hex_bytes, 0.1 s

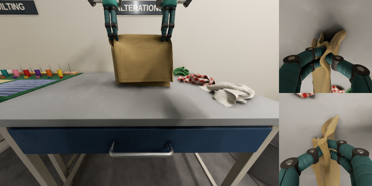R 110 -63 468, 0 100 10, 0 10 -100, 1, tips 0 -9 143, 12 9 145, -12 10 145. L -109 -65 468, -1 99 10, -1 -10 99, 0, tips 0 7 143, 12 -7 145, -12 -8 144. Base. Head 0 23. Camera 917, 0 39 92, 100 0 0

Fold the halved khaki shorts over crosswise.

7FE800812800800800FFF8008008008008008008008008008007FF80D800800800FFF800800800800800800800800800800800800800800
